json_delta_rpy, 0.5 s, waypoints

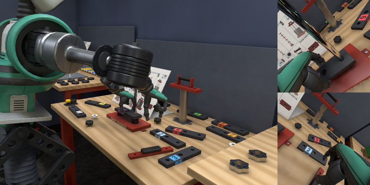R 462 -224 138, -1 -1 -100, 100 -1 -1, 34, tips 15 13 124, 15 81 126, 6 43 74, -10 40 66, -21 39 60. L 519 68 61, 4 5 -100, -100 2 -3, 42, tips 15 -20 124, 23 -78 125, 6 -77 125, -10 -43 56, -22 -42 51. Base. Camera -137 -938 483, 57 78 -25, 81 -58 2

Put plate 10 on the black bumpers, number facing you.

{"right": {"position": {"x": -0.6, "y": 0.0, "z": 1.3}, "rotation": {"roll": 0.0, "pitch": -0.2, "yaw": 0.0}, "thumb": {"thumb_x": -0.1, "thumb_y": 0.1, "thumb_z": 0.0}, "index": {"index_x": 0.0, "index_y": 0.6, "index_z": -0.4}, "middle": {"middle_x": 0.0, "middle_y": 0.0, "middle_z": 0.1}, "ring": {"ring_x": 0.0, "ring_y": 0.1, "ring_z": 0.0}, "little": {"little_x": 0.3, "little_y": -0.1, "little_z": 0.1}}, "left": {"position": {"x": -3.4, "y": 0.4, "z": -7.2}, "rotation": {"roll": 0.0, "pitch": 0.2, "yaw": 0.0}, "grip": 0.48, "thumb": {"thumb_x": 0.3, "thumb_y": 1.9, "thumb_z": 0.0}, "index": {"index_x": 0.4, "index_y": -2.1, "index_z": 0.3}, "middle": {"middle_x": 0.1, "middle_y": -1.8, "middle_z": 0.1}, "ring": {"ring_x": -0.5, "ring_y": 0.5, "ring_z": 0.6}, "little": {"little_x": 0.8, "little_y": 0.8, "little_z": 0.7}}}
